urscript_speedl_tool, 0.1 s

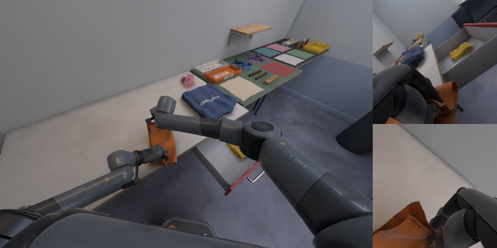R -160 533 484, -2 100 3, -57 -4 82, 0, tips 14 37 124, 24 49 124, 6 50 125, -13 47 121. L -119 609 293, 23 96 18, -75 29 -59, 0, tips 16 -48 120, 25 -58 124, 6 -57 123, -13 -54 121. Base. Head 9 49. Camera 1438, 0 75 66, 100 0 0

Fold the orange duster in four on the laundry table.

speedl(in_tool([0.076, -0.001, -0.001, 0.00, 0.00, 0.00]), a=5) # right
rq_move(255) # right
set_thumb([0.000, 0.000, 0.000]) # right
set_index([0.000, 0.000, 0.000]) # right
set_middle([0.000, 0.000, 0.000]) # right
set_ring([0.000, 0.000, 0.000]) # right
speedl(in_tool([0.032, 0.005, -0.002, -0.04, -0.16, -0.46]), a=5) # left
rq_move(255) # left
set_thumb([0.000, 0.000, 0.000]) # left
set_index([0.000, 0.000, 0.000]) # left
set_middle([0.000, 0.000, 0.000]) # left
set_ring([0.000, 0.000, 0.000]) # left
set_base([0.000, 0.000, 0.00])
set_head([0.00, 0.00])
